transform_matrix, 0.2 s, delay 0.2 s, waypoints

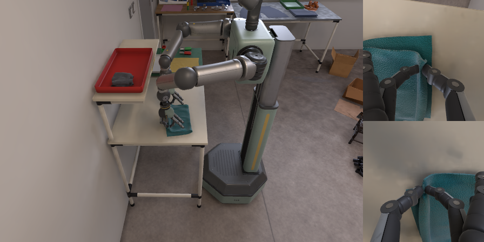R 518 -51 44, -4 0 -100, -100 -6 4, 1, tips 0 -9 145, 23 91 139, 0 9 146, -23 91 138. L 507 186 44, -5 0 -100, 100 5 -5, 0, tips 0 5 145, 23 -91 139, 0 -12 145, -23 -91 139. Base. Camera 366 1243 1039, 4 -74 -67, -100 -3 -2
right matrix: 0.064 -0.997 -0.037 0.518 -0.998 -0.064 -0.003 -0.051 0.000 0.037 -0.999 0.044; gripper: 0.001; thumb: 0.000 -0.009 0.145; index: 0.023 0.091 0.139; middle: 0.000 0.009 0.146; ring: -0.023 0.091 0.138
left matrix: -0.048 0.997 -0.054 0.507 0.999 0.048 0.002 0.186 0.004 -0.054 -0.999 0.044; gripper: 0.000; thumb: 0.000 0.005 0.145; index: 0.023 -0.091 0.139; middle: 0.000 -0.012 0.145; ring: -0.023 -0.091 0.139
base: 0.000 0.000 0.000

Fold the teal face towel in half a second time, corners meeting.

right matrix: 0.064 -0.997 -0.040 0.515 -0.998 -0.064 -0.003 -0.051 0.001 0.040 -0.999 0.051; gripper: 0.000; thumb: 0.000 0.017 0.130; index: 0.023 0.082 0.143; middle: 0.000 -0.027 0.123; ring: -0.023 0.082 0.144
left matrix: -0.048 0.997 -0.063 0.503 0.999 0.048 0.005 0.185 0.008 -0.063 -0.998 0.052; thumb: 0.000 -0.018 0.130; index: 0.023 -0.084 0.143; middle: 0.000 0.021 0.125; ring: -0.023 -0.090 0.140
base: 0.000 0.000 -0.001
